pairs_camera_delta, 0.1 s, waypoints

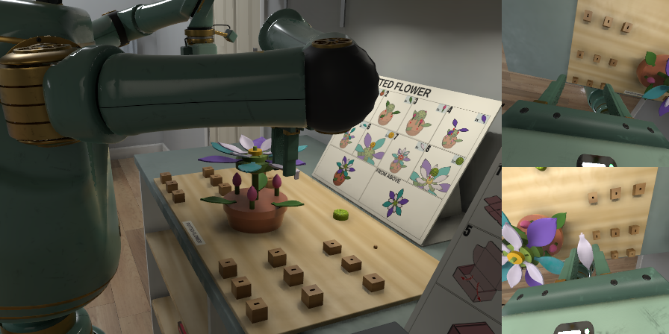R 56 -2 808, -1 95 32, 44 29 -85, 26. L -116 -176 1145, 1 94 33, 38 30 -87, 70. Base. Camera 434, -1 -95 -32

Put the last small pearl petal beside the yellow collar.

R: position x=-2 y=-5 z=+2 rotation rx=-0.5 ry=-25.2 rz=-8.3 grip=-9 | L: position x=+1 y=-1 z=+0 rotation rx=+0.4 ry=+0.1 rz=+0.2 | base forward=+0 left=+0 turn_left=+0.0
